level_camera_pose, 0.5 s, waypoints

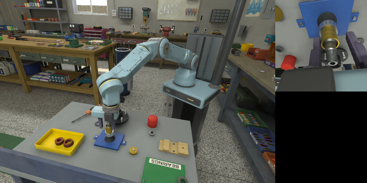R -94 420 479, -1 100 0, -99 -1 13, 43. Camera 505, 1 46 89, 100 -3 0
R476605370499600500401499513043

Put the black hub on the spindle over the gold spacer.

R478603370499600500401499513042
